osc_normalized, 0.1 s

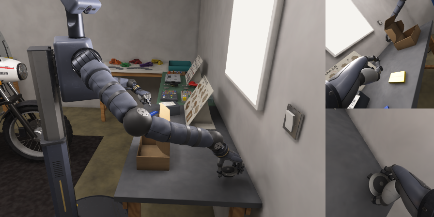R 576 -513 862, 4 0 -100, 99 10 4, 66, tips 15 8 124, 21 93 125, 4 87 125, -13 82 121, -28 87 109. L 468 247 904, 17 -46 -87, -30 81 -50, 0, tips 33 -79 95, 29 -110 121, 5 -40 64, -10 -38 58, -22 -37 55. Base. Camera -19 -1171 1487, 37 85 -37, 92 -39 2

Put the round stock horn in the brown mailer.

[-0.022, 0.013, 0.092, 0.001, -0.040, -0.097, -0.08, 0.000, 0.000, 0.000, 0.000, 0.000, 0.000, 0.000, 0.000, 0.000, 0.003, 0.006, -0.002, 0.000, 0.000, 0.000, 0.000, 0.000, 0.000, 0.000, 0.000, 0.000, 1.00, 0.000, 0.000, 0.000, 0.000, 0.000, 0.000, 0.000, 0.000, 0.000, 0.000, 0.000, 0.000, 0.000, 0.000, 0.000, 0.000, 0.000, 0.000]
